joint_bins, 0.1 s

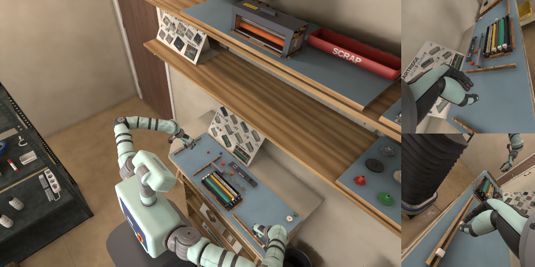R joints 77 90 -96 99 157 -60 -77, 415 -342 70, 0 -1 -100, 0 100 -1, 0, tips 13 31 104, 14 49 106, 5 37 57. L joints 65 94 -67 114 115 -45 -2, 465 300 151, 0 -1 -100, -71 71 -1, 18, tips 13 -24 105, 18 -55 105, 3 -54 105. Torso joints 247. Base. Camera -93 -564 1418, 40 53 -74, 78 -63 -3

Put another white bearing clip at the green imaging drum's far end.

132 122 129 135 119 135 141 2 128 128 128 128 128 128 128 128 127 128 128 128 128 128 128 128 57 128 128 128 128 128 128 128 128 128 128 128 128 128
